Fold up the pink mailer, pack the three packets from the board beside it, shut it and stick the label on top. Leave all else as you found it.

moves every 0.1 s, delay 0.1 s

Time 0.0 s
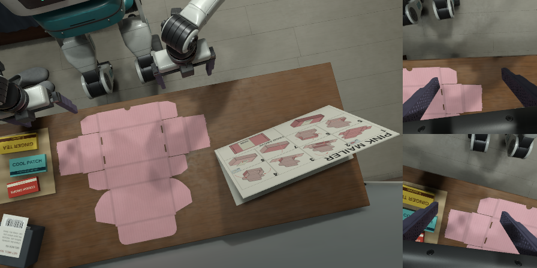C581 R391716303500600500596500529128e317659312 L489711330500600500596500529128e529655393

hold
R500497500 L500497500
R500490500e500491500 L500490500e500491500
R500482500e500482500 L500482500e500482500
R500478500e500478500 L500477500e500478500
R500479500e500479500 L500478500e500479500
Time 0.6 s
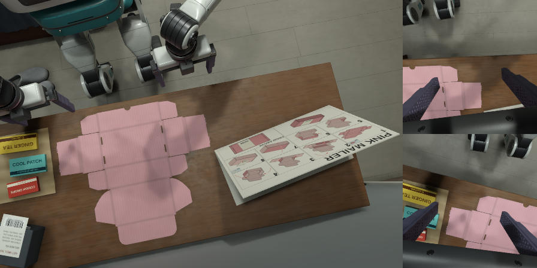C581 R391710303500600500596500529128e317654312 L489705330500600500596500529128e529651393

R500482500e500481500 L500483500e500480500
R500490500e500487500 L500490500e500487500
L500497500
R500500500
hold
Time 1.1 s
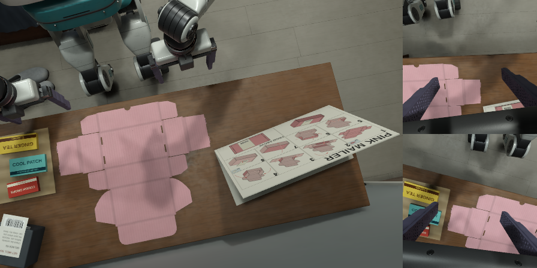C581 R391704303500600500596500529128e317646312 L489699330500600500596500529128e529643393

hold
hold
B503500500
B511500500
B515500500
B510500500
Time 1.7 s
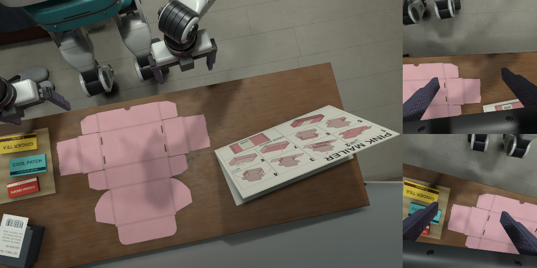C581 R391704301500600500596500529128e317646310 L490698328500600500596500529128e529643391

hold
hold
hold
hold
hold
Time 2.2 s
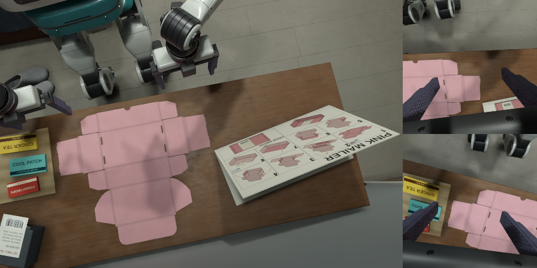C581 R392704298500600500596500529128e318646308 L491699325500600500596500529128e530643389

hold
R499506495500509500500 L489505499492503503460
R499512491500519500500 L478510499484506506460
R499513490500522500500 L474511499482506508460
R498513489500521500500 L474511499483505510460
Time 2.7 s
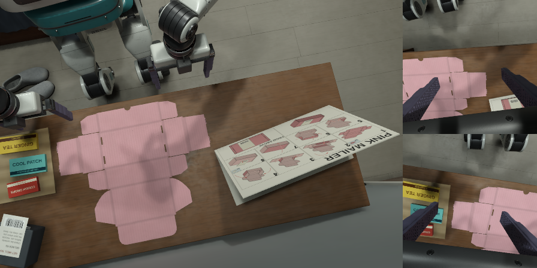C581 R392707296500600500599500515128e318647308 L486701325495599488597508524118e532646394

R498514489500521500500 L474511499485503512460
R498514490500522500500 L474510500486502514460
R498513489500522500500 L474510500488501515472
R498513489499521500500 L475511499490499515500
R499513489499521500500e499501500 L476514497494497516500
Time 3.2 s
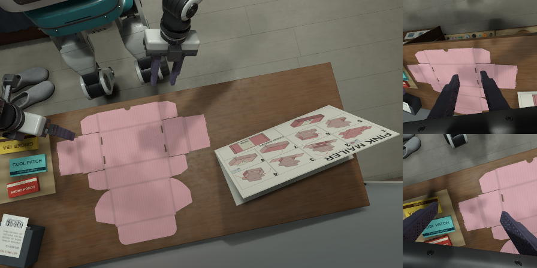C581 R391714290500600501596500473128e318651307 L472707325472588462593535514044e537656409

R498513489500521500500 L478516496498497517500
R499513489500521500500 L479517496500496517500
R498514490500521500500 L480519497500496517500
R498513490499521500500 L481520498500496516500
R499513489499522500500 L482521499499495515500
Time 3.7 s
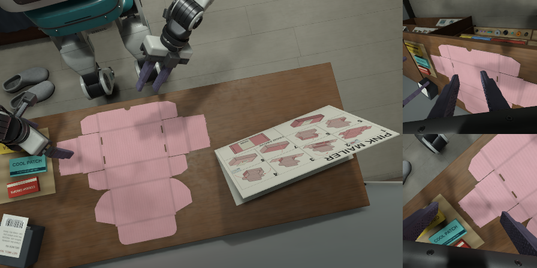C581 R390722285500600500577501437128e318653307 L459716323450574455576562517044e537662414

R499514489500521500500 L482521500498494514500
R499513490500521499500 L482522501497495514500
R498513490500521499500 L482521502495495514500
R498513489500521500500 L483519505493495514500
R499513489499521500500 L483515510491495514500
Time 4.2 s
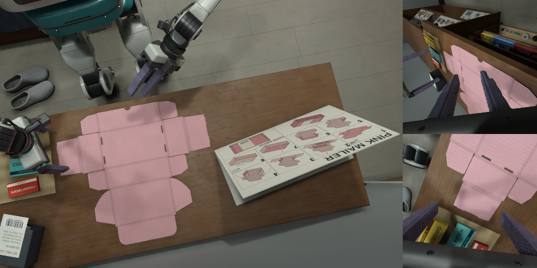C581 R389729279500600500545500411128e319656306 L449728323437555446554582520044e537669415

R499513491499520500500 L484512515491495515500
R499508495500512500500 L486508520493495514500
L489505522495495513500
L491504522499495513500
L493504519501495512500
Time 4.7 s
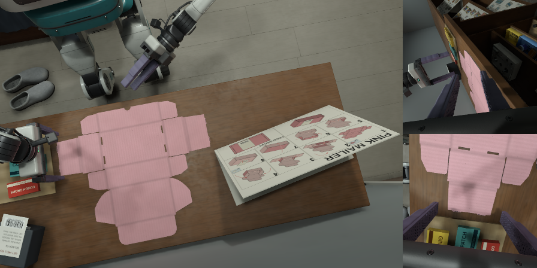C581 R388734275500600500519500402128e320658305 L441735332431529434529595512044e536675418

R499500499500500500500 L495507514501495511500
Re501496500 L496511509499496510500
R500500500 L497516502496497509500
L497519497494497507500
L496520496492497506500
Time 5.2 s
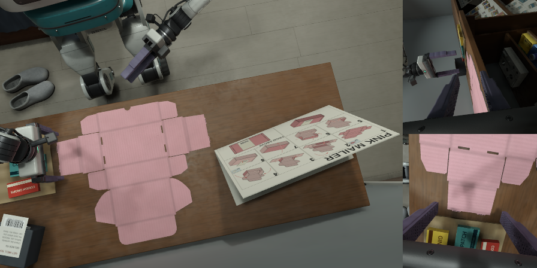C581 R388734275500600500519500402128e320657305 L439740339433514427508599511044e535683415

L497519497491498505500
L498511498494499503500
hold
hold
hold
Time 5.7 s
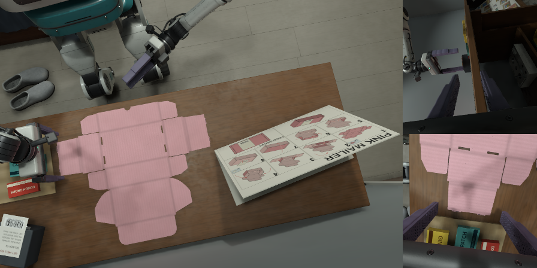C581 R388734275500600500519500402128e320657305 L437747337434499425500600499044e531694407

R500511500 L501501500
R499523499
R499527499
R500525499
R500519499
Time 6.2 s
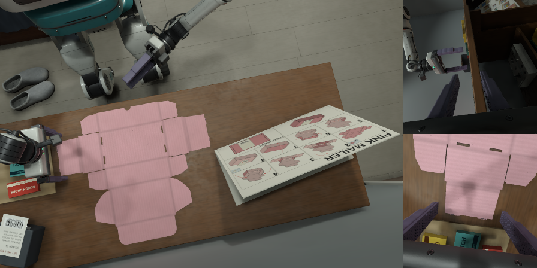C581 R388742275500600500519500402128e321661305 L437747337434500425500600500044e531694407

R500512500
R500508500
R500507500
hold
hold
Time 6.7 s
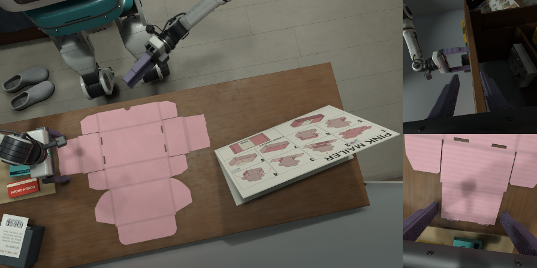C581 R388748274500600500519500402127e321664305 L437747337434500425500600500044e531694407

R500504501
R500501501500500500493
hold
hold
hold
R500501500499500500493
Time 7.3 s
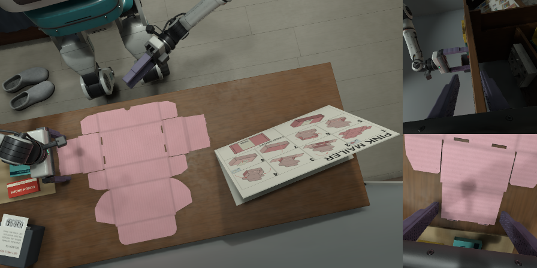C581 R388747274500600501519501402120e321664305 L437747337434500425500600500044e531694407

hold
R500501500500500500493
hold
R499501501500500500493
R498500509500499500504
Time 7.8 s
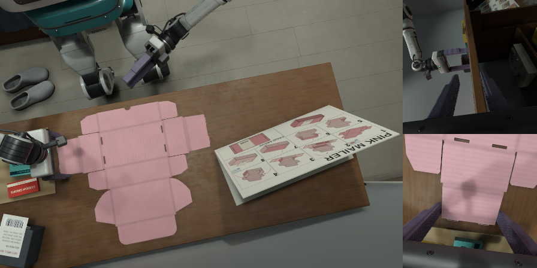C581 R388748275500600500519500402113e321664305 L437747337434500425500600500044e531694407

R496500518
R495500521500498500500
R495499522
R495499522500498500500
R496499519500498500500
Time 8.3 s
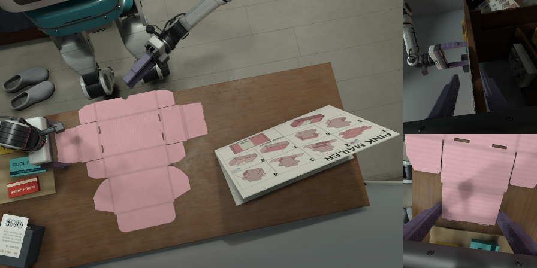C581 R386747284500600500521500402113e317663306 L437747337434500425500600500044e531694407

R498499511
R499500504
hold
R500500500
R500500500500500500515
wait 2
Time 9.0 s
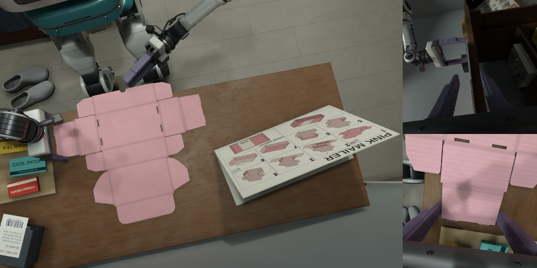C581 R385747289500600500522500402113e314663307 L437747337434500425500600500044e531694407

hold
hold
hold
L499500499
L493500492
L487500485
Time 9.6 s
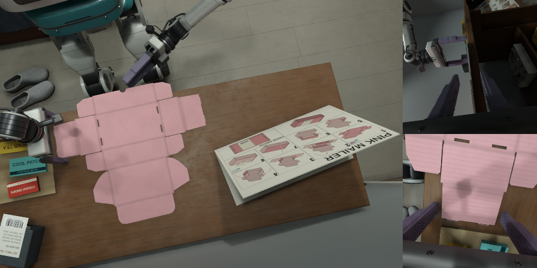C581 R385747289500600500522500402128e314663307 L437747337434500425500600500044e531694407

L484499483
R500497499501500498500 L484500483
R501485499504503489500 L485500483
R501474496506507479500 L486500484500500500460
R503473489508509474500e459503523 L491500490500500500460
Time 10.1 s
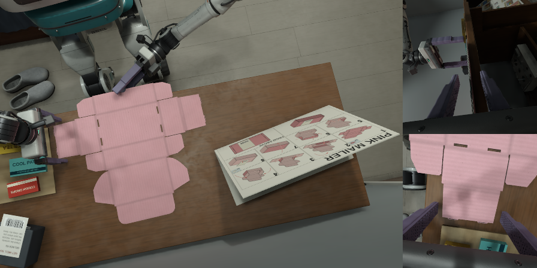C581 R385743288512599503519501402128e310663309 L428747327434500425500600500044e527700400

R506478480508509473500e469505520 L497500497500500500460
R508482474508509474500e480512515
R509485473508509474500e487517511
R513491476508509473500e492519508 L500499500500500500471
R518497480507509473500e496520505
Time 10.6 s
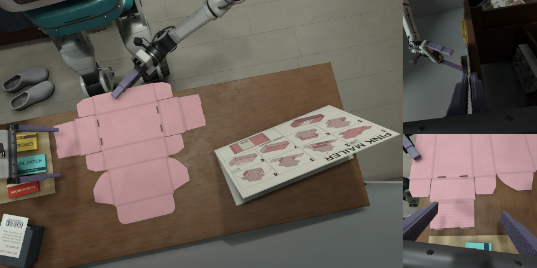C581 R389732276559580511504511401128e295668319 L427747325434500425500600500003e526701398

R523504486507509474500e499527505
R527509491507509474500e503535505
R529514495508509473500e508540505 L501500500495500499500
R528516497507509475500e511541505 L500500500491500498500
R518510498504506485500 L500500500489500498500
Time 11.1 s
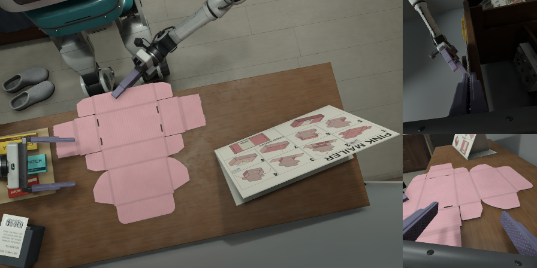C581 R403736270592539507497525403128e296684321 L427747326434497425501600495003e526702398

L500500500489500497500
L500500500489500497500
R500500501500500500500 L500500499491500498500
L500500499493500499500
L500500500495500499500
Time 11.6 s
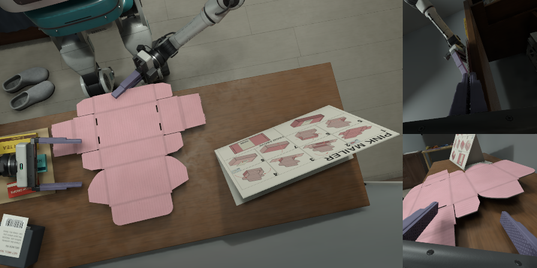C581 R406738270595531504495528404128e298691322 L427747325434486426505597477003e523706396

hold
hold
R515500504
R529500507
R535500508
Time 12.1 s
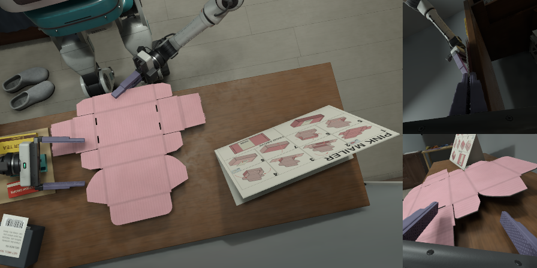C581 R410738271595531505496528404128e299692322 L427747325434484427506596474003e522707396

R533500508
R533500508
R530500507499500500500
R516500504492498499500 L500500500502500500500
R501500501485495499500 L500499500506500501500
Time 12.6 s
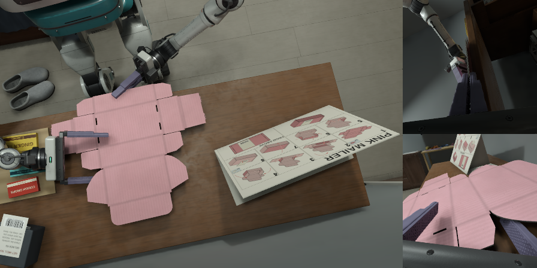C581 R428738275595531505496526403128e308694317 L427747325434484427506597474003e522707396

R493500500482494499500 L499499501508500502500
R492500499480494499500 L500500501509500502500
R492500499479493499500 L500500500509500502500
R491501499478493499500e496501503 L500500500509500502500
R491502498478493499500 L501499500509500502500
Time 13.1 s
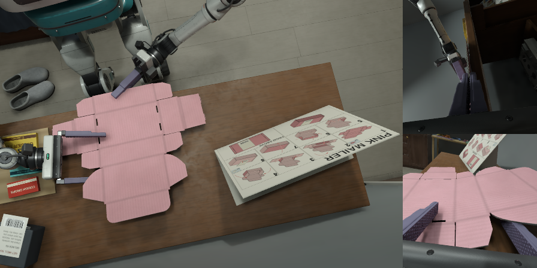C581 R424738275595530505508490401128e306697319 L427747325434494425502600491003e525704398

R493501499479494500500 L501498500508500502500
R497498502479493500500
R502494506478492500500
R504493508478490499500
R503493511479489499500
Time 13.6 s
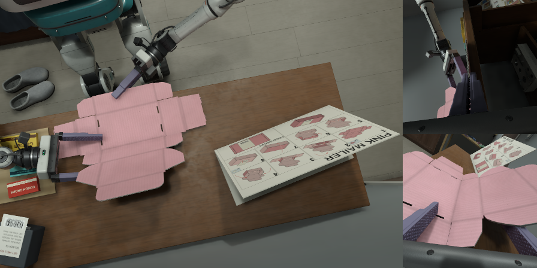C581 R423735276595530506520454413127e304698321 L427747325435500424500600500003e526702399

R503494513479488500500 L499499501500501500500
R502495515478488499500
R502495516478487498500
R501496518480488498500
R501496520482489498500
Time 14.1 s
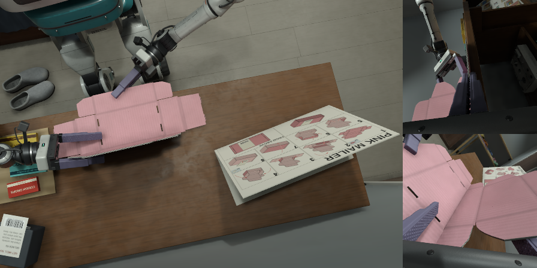C581 R424731283594530514532425443127e304699322 L427747326434501425500600501003e526701400

R499497524486490500500
R490495535498495507500
R482493546511501514500e470466506
R482495550520507517500
R487500551524512517500
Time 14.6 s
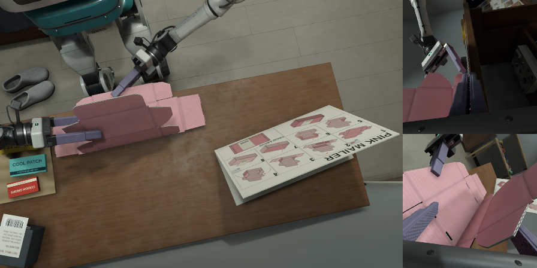C581 R419728300589542519545428448128e296691324 L427747326433500425501600500003e527701399

R492504547525514516500
R495505540523514514500
R498504524515509508500
hold
hold
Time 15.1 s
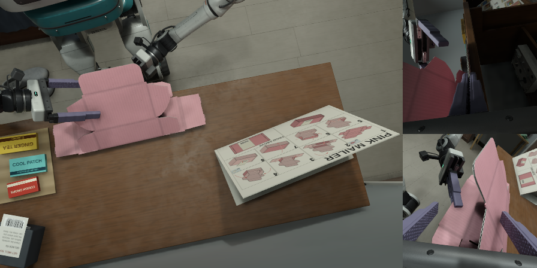C581 R416729320582555517542463417128e289680327 L427747326434500425500600500003e526701399

hold
R502486487509506504500
R504472473518512508500 L500500499501500501500
R510469465520513507500 L501497499508500502500
R513474463519513505500 L501494499515499503500e508486504
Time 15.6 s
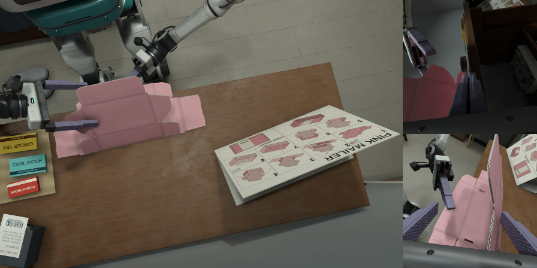C581 R417722312580557518534481408128e291677324 L427747325434502425500600502003e527701399

R508484461516510504500 L501492498521499505500e510481504
R502492459514506504500 L501492497525500506500
R502494463517504504500 L501491497527500506500
R505493471520502504500 L501492497528500506500
R504494484513500503500 L501492496529500506500
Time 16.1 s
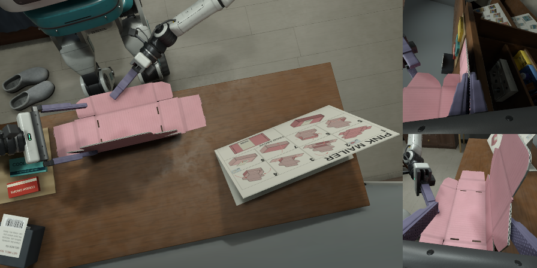C581 R421714291578557527522516404128e303676314 L427742324433526431490589544003e532691401

R502498494504500501500 L501493495529501506500
Re499496500 L501495493529501506500
L502496492530500506500
L503496490530500506500
L504497489530500506500
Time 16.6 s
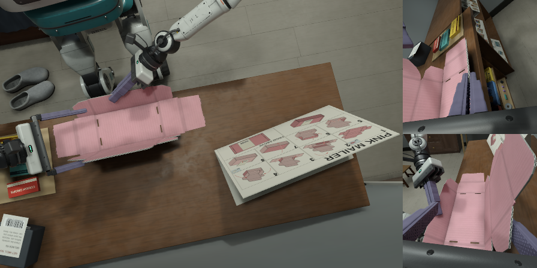C581 R422713289577555532522524405128e308675311 L428737320427550452482553583003e533668388

L504499488530499506500
L504500487530499506500
R500500500 L504502487530499505500
L504503487529498505500e481495474
L503505488528498505500e486511478
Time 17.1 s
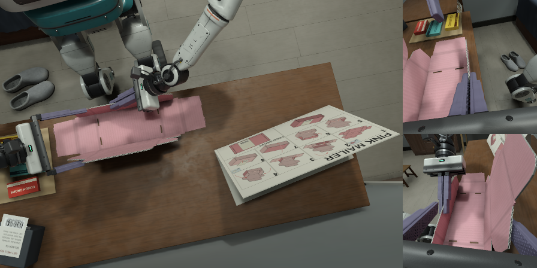C581 R422713289577556532521524405128e308675311 L429735314420558485480498598003e522648370

R500500500 L503506488527499505500e486521477
L502507489525499504500e487524480
L502507491522499504500e489525485
R499503503498500500500 L501505497509499501500e499517497
R498507507495500499500 L499503503493499497500e513507513
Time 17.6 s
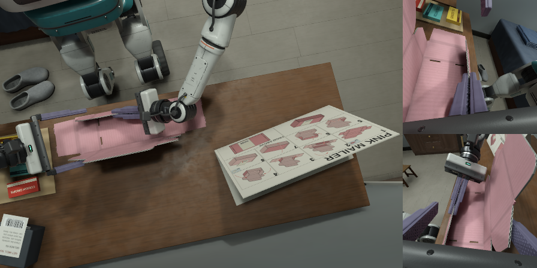C581 R422713289577556531521523405128e308675311 L431736309415551510482453587003e514658359

R499515512492500498500 L499501506484499495500
R500522514490500498500 L499501507483499495500
R500530513491500498500 L499502505486500496500
R501537511492500498500 L500502504489500497500
R503540508493499498500 L500503502491500497500
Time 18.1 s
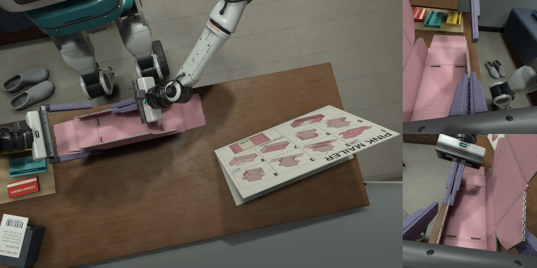C581 R421725295579557522522507403128e302678315 L430735312418557494479479595003e522658368

R504539506495499499500 L500503502493500498500
R505533503497500500500 L500503502494500498500
R504526501 L500503502493500498500
R502516500 L500503501494500498500
R500509499 L500503501495500498500
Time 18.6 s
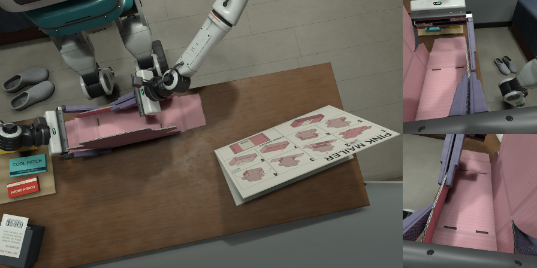C581 R423742298580557518522500403128e303687317 L429735314420558486478493597003e525657372

R500504499
L500503500499500499500
hold
hold
L500503499500500499540
L500503499500500499540
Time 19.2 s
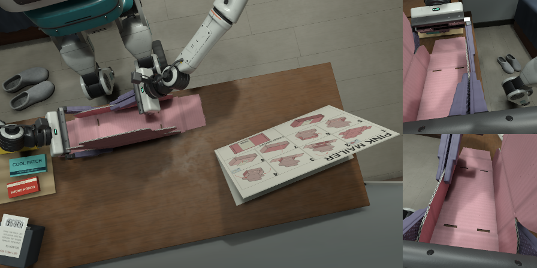C581 R423744298580558518522500403128e304688317 L429735314420558484478497598003e525657373

L500503499500500499540
L500503499500500499540
L500503499500500499540
L500501500500500499520
hold
hold
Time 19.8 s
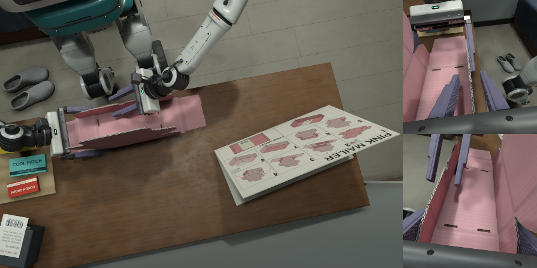C581 R423744297580558518522500403128e304688317 L429736314421559485478497598044e525657373

R500500500500500500495
R500502500
R500503500500500500495
R500504500
R500503500500500500495
R500504500
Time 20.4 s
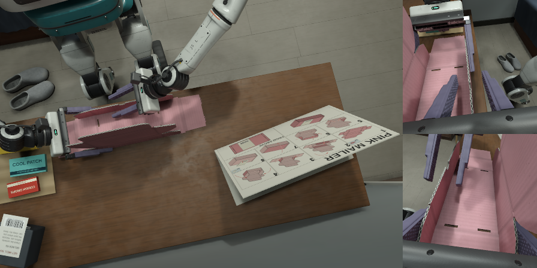C581 R423744297580558518522500403125e304688317 L429735314421559484478497598050e525656373

R500504500500500500495
R500504500500500500504
hold
hold
L518487502498495504540
L536473502496490507540
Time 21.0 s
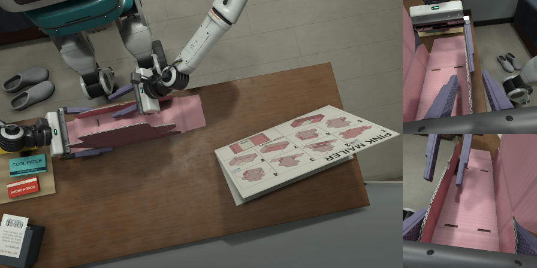C581 R423744297580557518522500403125e304688317 L429736314421559484478497598050e525656373

L540465496495488508540
L535464487496489508540
L533467477497491508540
L531473469497492507540
L526484461498495504538e497502488
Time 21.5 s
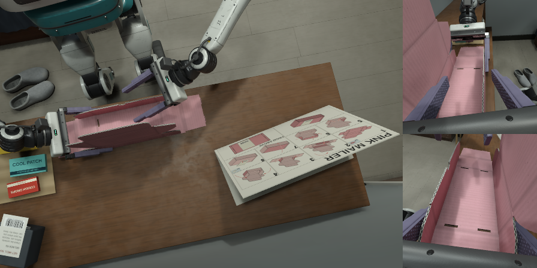C581 R423744297580557518522500403125e304688317 L449718309419546464460500591090e535658395

L523495461e494499478
L525502490500499499500
R498504504499498501504 L530506524500498497500
L537513536501498497500
L541518531501499497500
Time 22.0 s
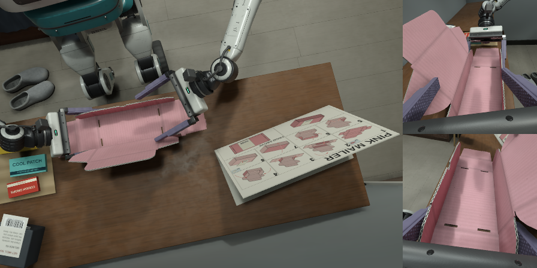C581 R424744297581557517520500402125e304688317 L463715302419544461456500590128e535659397

R499504501500499501504 L543524524502500497500
R499504501500499501500 L542530517502500497500e501506512
L533540510502500497500e500506497
L521544505502500497500
L510530502
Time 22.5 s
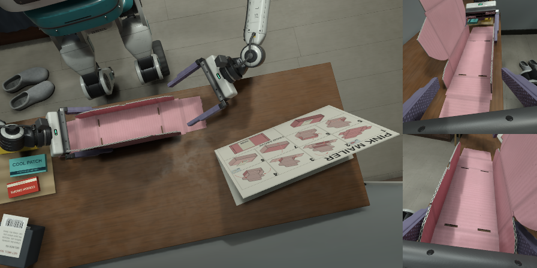C581 R424744297580557518521500402125e304688317 L485729314422548461455500589128e537663407

hold
hold
hold
L498510496500501500500
L496519492500502500500
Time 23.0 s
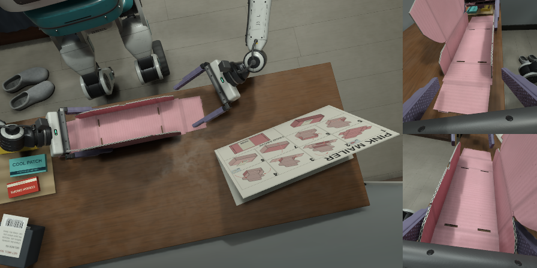C581 R424744297580557518522500402125e304688317 L487737314422550462456500590128e537665405

L491516492
L488508493500501500500
L492504490500504500500
L497503487500508499500
L494501490500514499500
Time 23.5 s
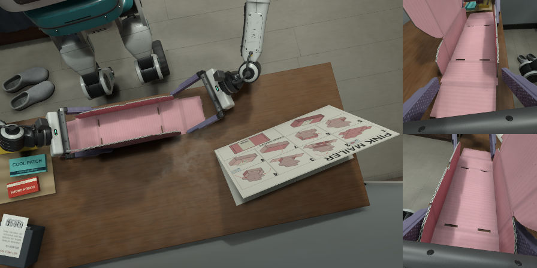C581 R424744297580557518522500402125e304688317 L483743310421550465460500592128e535669396

L490500497500518500500
L491500501500513500500
L496500503500504500460
L499500502500500500460
L500500500500500500460
